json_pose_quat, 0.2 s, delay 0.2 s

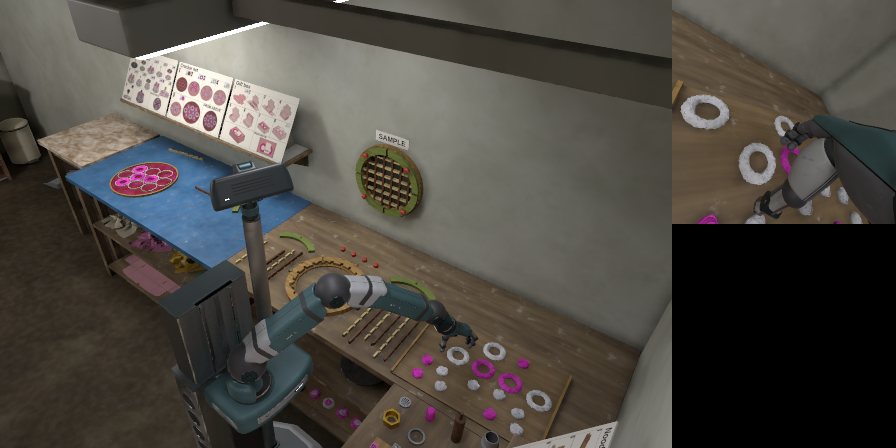R 441 570 84, -1 -1 -100, 58 82 -1, 81, tips 15 -1 124, 24 95 125, 7 95 126. Base. Camera 858 -508 1393, -53 61 -59, 75 66 -1
{"arm": {"position": [0.441, 0.570, 0.084], "rotation": [0.003, -0.303, -0.953, 0.004], "gripper": 0.081, "thumb": [0.015, -0.001, 0.124], "index": [0.024, 0.095, 0.125], "middle": [0.007, 0.095, 0.126]}, "base": [0.000, 0.000, 0.000]}

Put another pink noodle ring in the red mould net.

{"arm": {"position": [0.530, 0.583, 0.072], "rotation": [0.000, -0.341, -0.940, 0.000], "gripper": 0.080, "index": [0.024, 0.094, 0.125]}}
